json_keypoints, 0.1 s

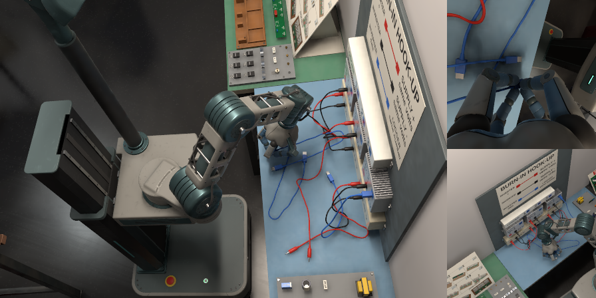R 399 131 53, -34 -10 -93, -83 50 25, 10, tips 0 -19 154, 9 0 149, 0 9 149, -19 0 154. Base. Camera 469 -579 1377, -15 48 -87, 99 3 -16
{"arm": {"points": [440.1, 143.4, 164.7, 411.3, 123.9, 48.9, 386.7, 138.6, 56.3], "thumb": [0.0, -19.5, 154.1], "index": [9.2, 0.0, 149.3], "middle": [0.0, 9.1, 149.4], "ring": [-19.0, 0.0, 154.2]}, "base": [0.0, 0.0, 0.000]}

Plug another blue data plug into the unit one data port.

{"arm": {"points": [442.3, 144.0, 173.5, 410.6, 130.8, 58.1, 395.1, 142.6, 62.7], "thumb": [0.0, -5.0, 146.0], "index": [-4.3, 0.0, 140.8], "middle": [0.0, -3.5, 140.9], "ring": [5.2, 0.0, 139.1]}}
